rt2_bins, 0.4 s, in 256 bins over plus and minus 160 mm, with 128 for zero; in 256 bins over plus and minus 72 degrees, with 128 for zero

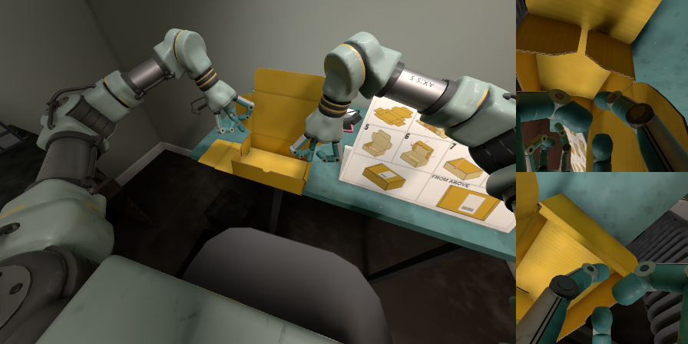R 479 -13 99, 1 8 -100, -99 -12 -2, 9, tips 0 0 147, 16 9 108, -16 9 108. L 535 214 116, 9 -49 -87, 72 63 -29, 9, tips 0 0 147, 16 -9 108, -16 -9 109. Base. Head 17 49. Camera 101 24 442, 63 19 -76, 30 -96 0

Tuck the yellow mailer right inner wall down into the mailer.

0 128 128 110 127 128 122 239 128 128 128 128 128 128 128 128 128 128 128 128 128 128 128 239 128 128 128 128 128 128 128 128 128 128 128 128 128 128
